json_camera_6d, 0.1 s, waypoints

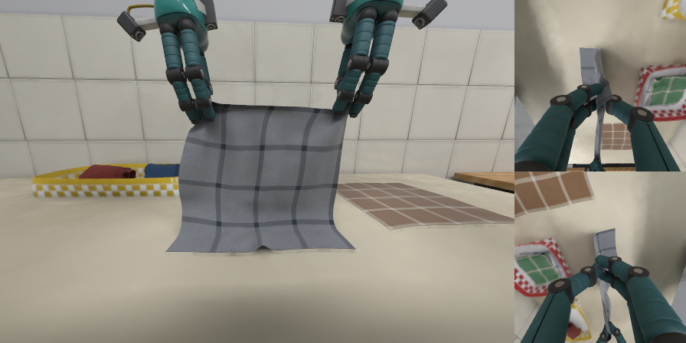R 127 -96 245, -14 97 21, -9 20 -98, 0, tips 0 -3 145, 12 2 147, -12 4 147. L -81 -89 252, 14 97 20, 3 -21 98, 0, tips 0 6 146, 12 -4 148, -12 -3 148. Base. Head -3 12. Camera 933, 0 -98 -21
{"right": {"position": [0.127, -0.096, 0.245], "rotation": [0.986, 0.156, -0.058, -0.089, 0.198, -0.976], "gripper": 0.000, "thumb": [0.000, -0.003, 0.145], "index": [0.012, 0.002, 0.147], "middle": [-0.012, 0.004, 0.147]}, "left": {"position": [-0.081, -0.089, 0.252], "rotation": [-0.990, 0.127, 0.063, 0.035, -0.211, 0.977], "gripper": 0.000, "thumb": [0.000, 0.006, 0.146], "index": [0.012, -0.004, 0.148], "middle": [-0.012, -0.003, 0.148]}, "base": [0.000, 0.000, 0.000], "head": [-0.051, 0.210]}

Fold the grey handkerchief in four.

{"right": {"position": [0.127, -0.081, 0.269], "rotation": [0.986, 0.148, -0.070, -0.099, 0.199, -0.975], "gripper": 0.001, "thumb": [0.000, 0.009, 0.139], "index": [0.012, -0.008, 0.142], "middle": [-0.012, -0.006, 0.142]}, "left": {"position": [-0.081, -0.074, 0.276], "rotation": [-0.988, 0.140, 0.065, 0.034, -0.211, 0.977], "gripper": 0.000, "thumb": [0.000, -0.009, 0.139], "index": [0.012, 0.009, 0.141], "middle": [-0.012, 0.009, 0.142]}, "base": [0.000, 0.000, 0.000], "head": [-0.049, 0.214]}
